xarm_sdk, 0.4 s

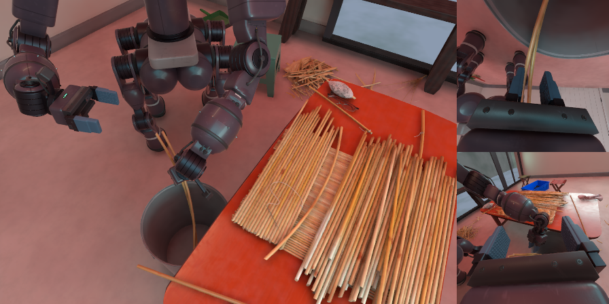R 616 -173 313, 32 94 -10, 95 -31 5, 94. L 630 -23 13, -44 -21 -87, 42 -91 1, 30. Camera 1142 34 767, -60 12 -79, 18 98 1
right.set_servo_cartesian([616.0, -172.8, 312.8, 155.5, -83.6, 96.0])
right.set_gripper_position(850)
left.set_servo_cartesian([629.9, -23.3, 13.0, 179.1, 29.3, 24.1])
left.set_gripper_position(274)

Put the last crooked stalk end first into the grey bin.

right.set_servo_cartesian([616.0, -172.7, 312.8, 155.5, -83.6, 96.1])
left.set_servo_cartesian([634.0, -20.5, 21.6, 179.1, 29.3, 24.1])
left.set_gripper_position(360)
